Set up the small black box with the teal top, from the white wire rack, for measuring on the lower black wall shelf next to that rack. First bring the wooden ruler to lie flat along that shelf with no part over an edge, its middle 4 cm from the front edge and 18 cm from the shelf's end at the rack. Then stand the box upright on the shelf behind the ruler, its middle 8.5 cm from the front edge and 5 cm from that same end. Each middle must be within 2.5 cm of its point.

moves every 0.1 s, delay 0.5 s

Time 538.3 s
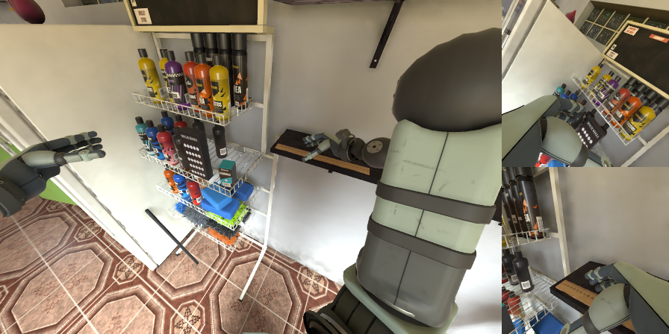C540 R541575364424559526525491596080t513489603i518589604m503590605r489589602e541511289 L428541314573505568569492428081t513510603i518411604m503411605r489410602e385547199

R454517511497500498500t500501500i500499500m500499500r500498500e468514497
R457520513497500498500t500507502i500495501m500496500r500498500e483509498
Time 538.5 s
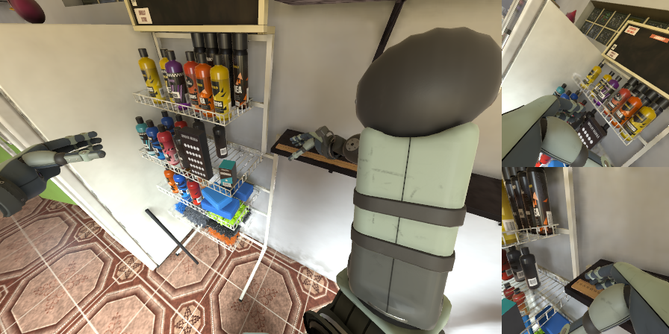C540 R530576365425562524525493596080t513489603i518589604m503590605r490590602e530512287 L428541314573505568569491428081t513510603i518411604m503411605r489410602e386547199

R459520513497500498500t500501500i500498500m500498500r500498500e492505502
R463519512498501498500m500497500r500498500e496504506
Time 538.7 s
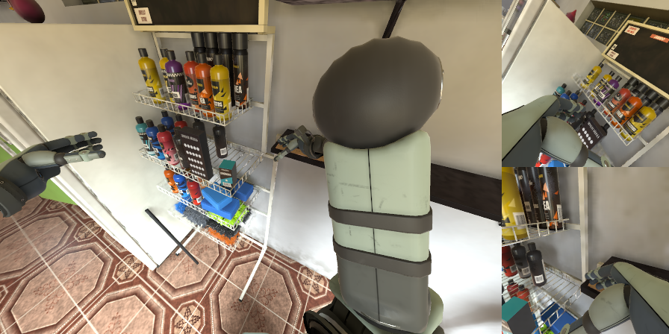C540 R519579367427564522525496597080t513489603i518589604m503590605r490590602e520515286 L428541314573505568568492428081t513510603i518411604m503411605r489410602e386547199

R467518511498501499500r500498500e498505509
R478512507e499506508
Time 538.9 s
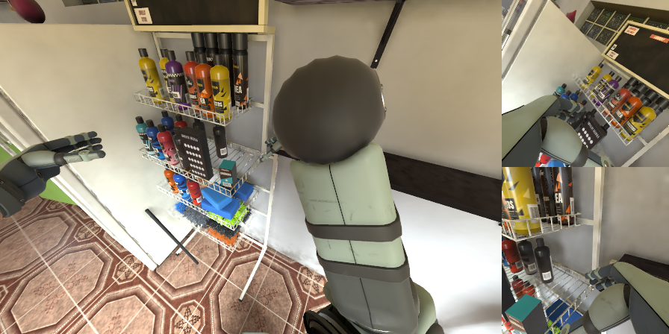C540 R509582369428566521525498597080t513492604i518588605m503589605r490589602e513518285 L428541314573505568569492428081t513510603i518411604m503411605r489410602e386547199

R489506504500500499500e500504506
R495503501e503501505
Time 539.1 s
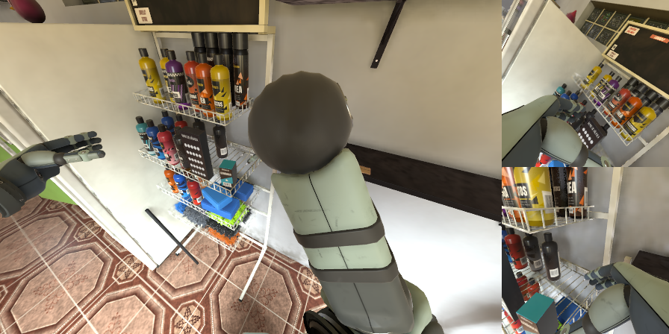C540 R497588373429568518525500597079t513494605i518585605m503587605r490588602e512519285 L428541314573505568568491428081t513510603i518411604m503411605r489410602e386547199

R499501500500500500500e505499504
hold
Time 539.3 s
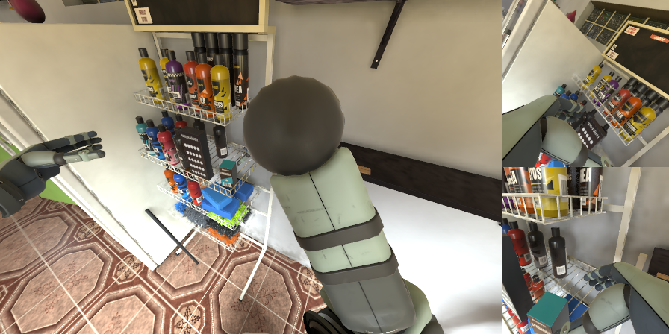C540 R489592375430569517526502597079t513494604i518585605m503586605r490586602e511520287 L428541314573505568568492428081t513510603i518411604m503411605r489410602e386547199

hold
hold
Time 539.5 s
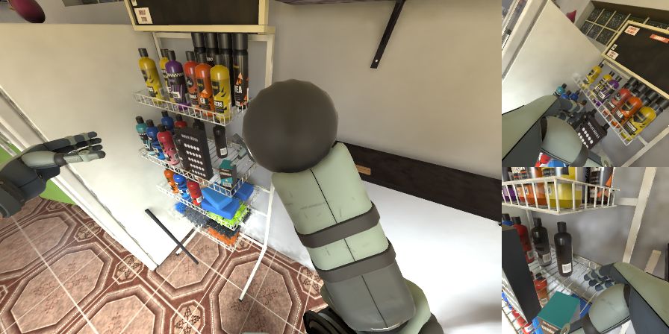C540 R486594376430570517526502597079t513493604i518585605m503585605r490586602e511520287 L428541314573505568568491428081t513510603i518411604m503411605r489410602e386547199

hold
hold
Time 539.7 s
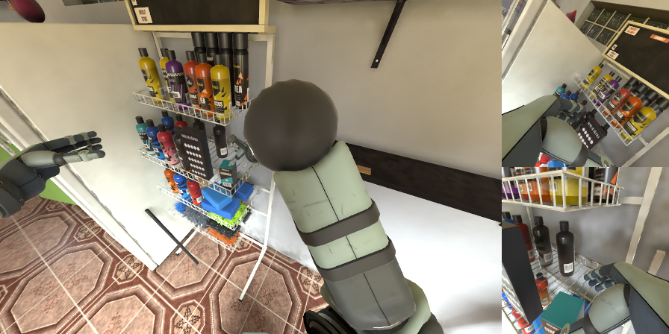C540 R485594377430570517526502597079t513493604i518585605m503585605r490586602e512520288 L428541314573505568568492428081t513510603i518411604m503411605r489410602e386547199

hold
R503500500
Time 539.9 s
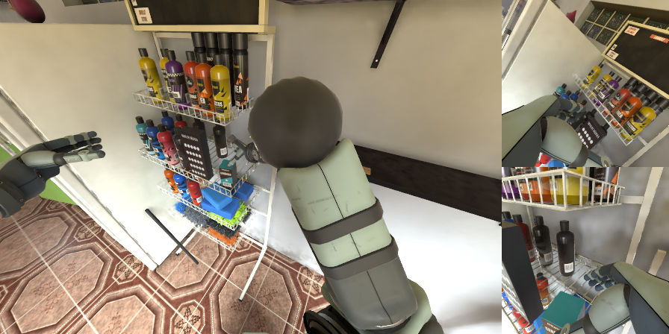C540 R485594377430570517526502597079t513493604i518585605m503585605r490586602e512520288 L428541314573505568568492428081t513510603i518411604m503411605r489410602e386547199

hold
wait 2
R499503500
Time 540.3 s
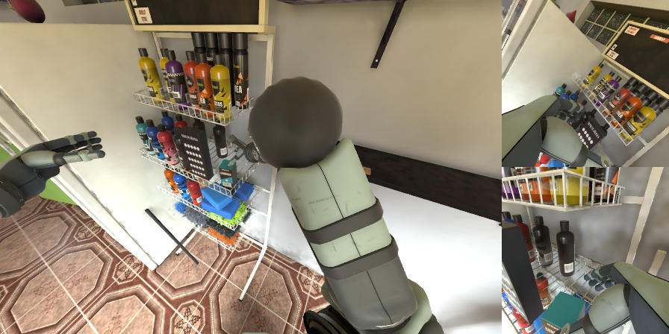C540 R485594377430570517526502597079t513493604i518585605m503585605r490586602e512520288 L428541314573505568568492428081t513510603i518411604m503411605r489410602e386547199

R495508501e501503507
R490515503501500500500e505505513
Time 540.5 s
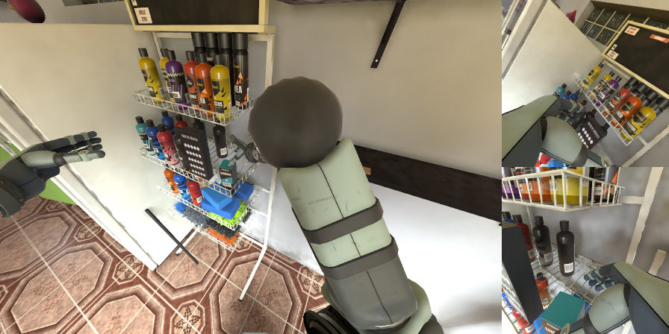C540 R485594377430570517526502597079t513493604i518585605m503585605r490586602e513520288 L428541314573505568568492428081t513510603i518411604m503411605r489410602e386547199

R488520505502500500500t500504500i500497500m500498500r500497500e506508518
R490523504t500505500i500495500m500495500r500495500e500511517
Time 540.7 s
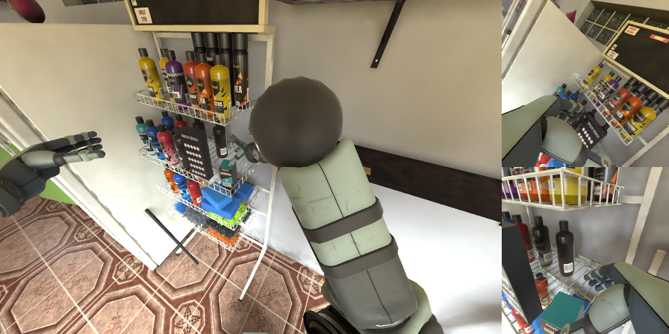C540 R485594377430570517526502597079t513493604i518585605m503585605r490586602e513520288 L428541314573505568568492428081t513510603i518411604m503411605r489410602e386547199

R493524502t500507501i500496501m500498500r500493500
R495522500t500503500i500498500m500499500r500498500
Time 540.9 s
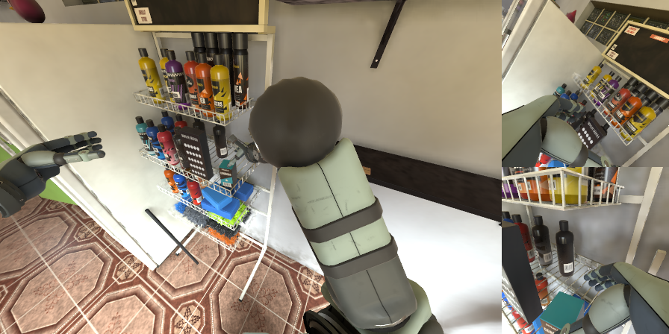C540 R485595377430570517526502597079t513493604i518585605m503585605r490586602e513520290 L428541314573505568568492428081t513510603i518411604m503411605r489410602e386547199

R497517500t500504500i500496500m500497500r500497500
R499510500t500507500i500493500m500493500r500495500
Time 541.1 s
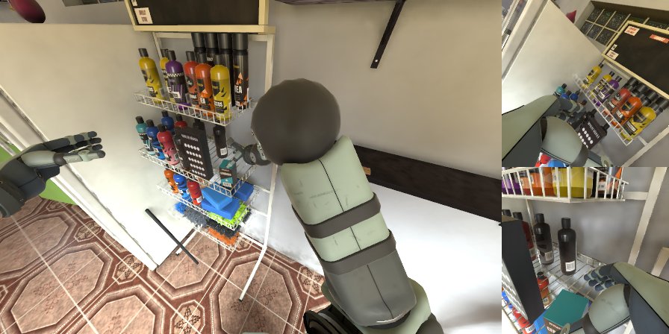C540 R482599378430570518526501597079t513493604i518585605m503585605r490586602e514522293 L428541314573505568568492428081t513510603i518411604m503411605r489410602e386547199

R501504499t500509500i500490500m500490500r500491500
Rt500511500i500489500m500489500r500489500
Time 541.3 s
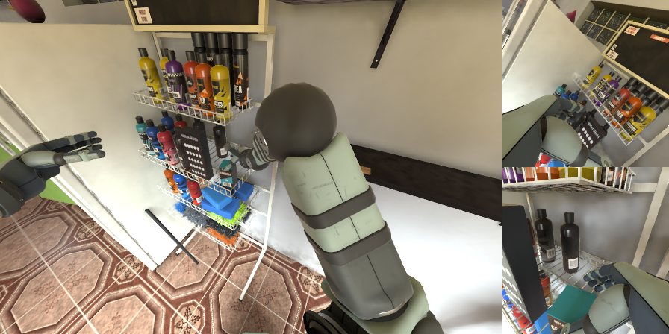C540 R479606379430569518526500597071t513498604i518581605m503582605r490581602e513525296 L428541314573505568568491428081t513510603i518411604m503411605r489410602e386547198

Rt499505500i500495500m500490500r500494500
Rt499499500i500501500m500495500r500495500
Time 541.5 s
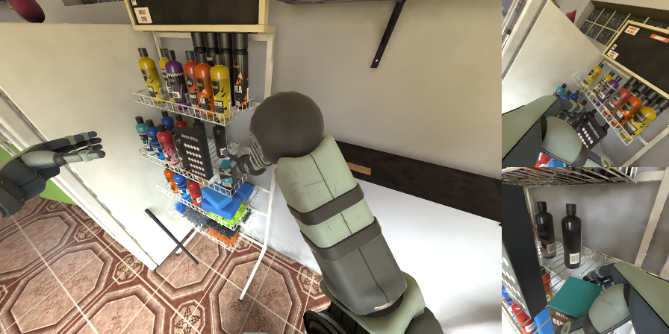C540 R478609379430570518526500597069t513500604i518580605m503582605r490580602e512527298 L428541314573505568568491428081t513510603i518411604m503411605r489410602e386547198

R501500500t500503500i500499500m500501500r499500500
Rt500509500i500496500m500501500r500499500
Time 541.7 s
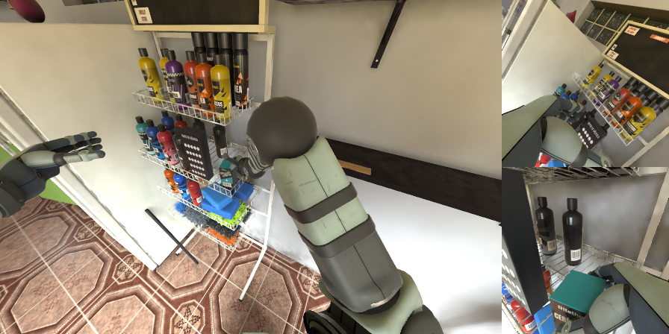C540 R478611380430569518526500597058t513505604i518574605m504576605r490575602e512528299 L428541314573505568568492428081t513510603i518411604m503411605r489410602e386547199

Rt501515499i500493499m500499499
Rt500515499i500493499m500496499
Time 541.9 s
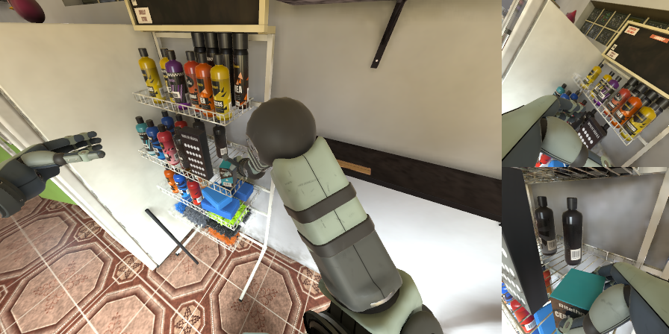C540 R478611380430569518526500597051t513507604i518570605m504571605r490571602e511528299 L428541314573505568568492428081t513510603i518411604m503411605r489410602e386547199

Ri500492499m500495499r500498500
R502499499
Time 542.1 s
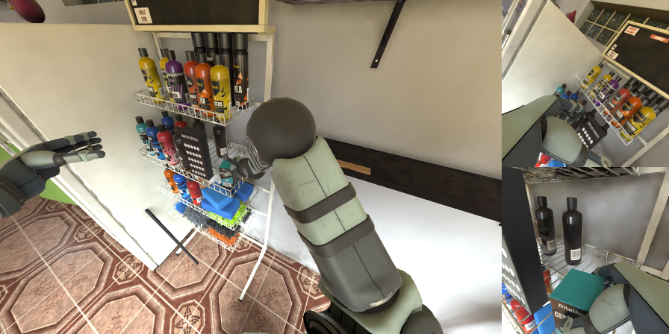C540 R478611380430569518526500597052t513506604i518571605m504570605r490570602e511528299 L428541314573505568568492428081t513510603i518411604m503411605r489410602e386547199

R502494499
R502487500
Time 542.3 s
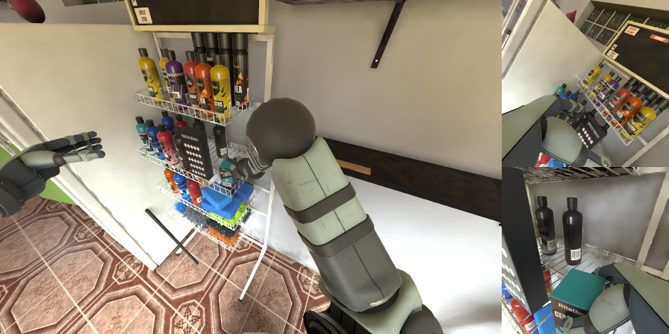C540 R478611380430570518526500597049t513508605i518569605m504571605r490570602e511528299 L428541314573505568568492428081t513510603i518411604m503411605r489410602e386547199

R502475500
R504464499500501500500
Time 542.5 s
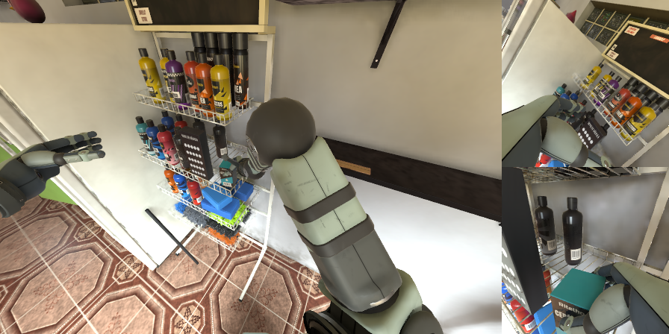C540 R478611380430570518526500597049t513508605i518569605m504570605r490570602e511528299 L428541314573505568568492428081t513510603i518411604m503411605r489410602e386547199

R511457498500502500500
R518454497501503500500
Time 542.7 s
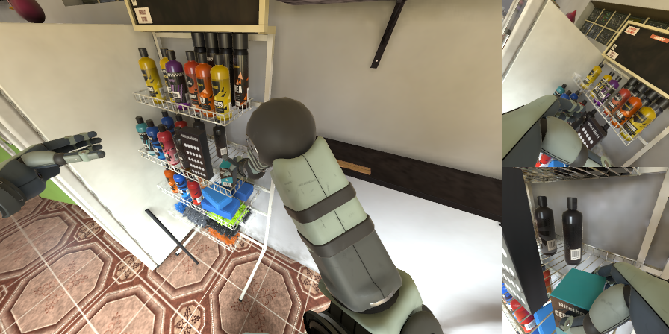C540 R478611379431570518526500597048t513508605i518569605m503570605r490570602e512527298 L428541314573505568568491428081t513510603i518411604m503411605r489410602e386547199

R524455497500504500500
R527457498500505500500e514484478
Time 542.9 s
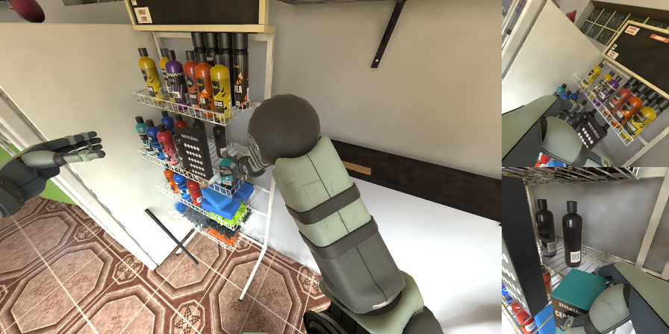C540 R478604380431570518526500597048t513508605i518569605m503570605r490570602e513525296 L428541314573505568568491428081t513510603i518411604m503411605r489410602e386547198

R529458499500505500500e513486480
R530460500500505500500e515488483
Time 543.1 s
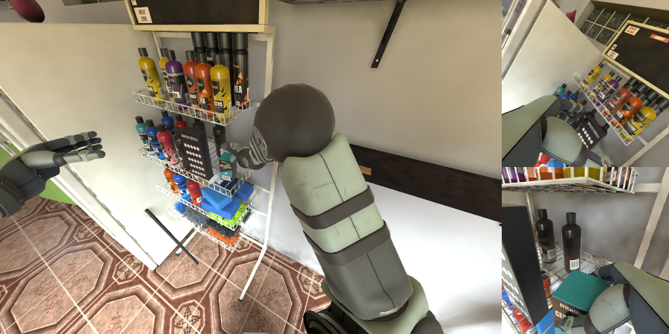C540 R480597380431570519527500596048t513508605i518569605m503570605r490570602e516520291 L429541314573505568568492428081t513510603i518411604m503411605r489410602e386547198

R534466506500505500500
R539474513500505500500
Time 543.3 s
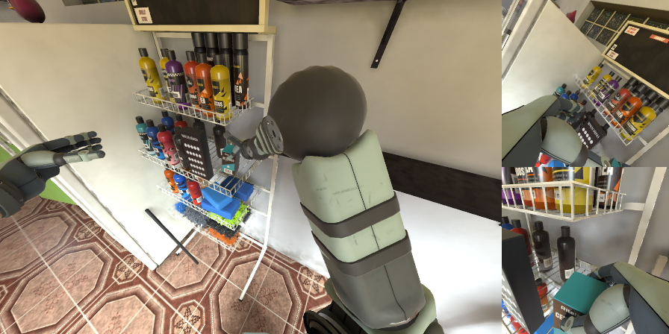C540 R486584379432570522531500595048t513508605i518569605m503570605r490570602e519515286 L428541314573505568568492428081t513510603i518411604m503411605r489410602e386547199

R542482518500505500500
R543487522500505501500
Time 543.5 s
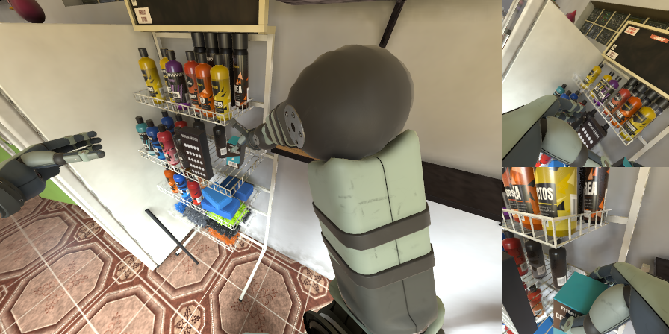C540 R493576379433570525535500594048t513508605i518569605m503570605r490570602e522512281 L428541314573505568568492428081t513510603i518411604m503411605r489410602e386547199

R544489523500505501500
R544491522501505500500
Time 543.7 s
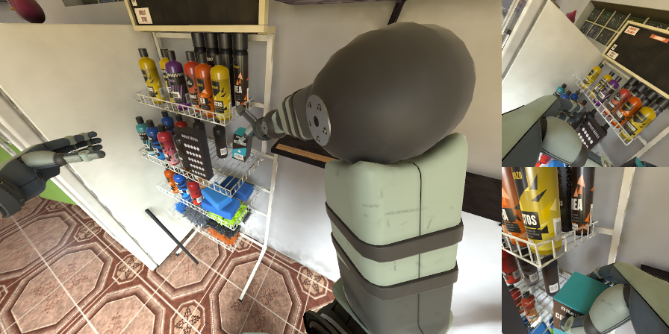C540 R500569381434570528539500592048t513508605i518569605m503570605r490570602e526510279 L428541314573505568568492428081t513510603i518411604m503411605r489410602e386547199

R545495520501504500500
R545499517500503500500
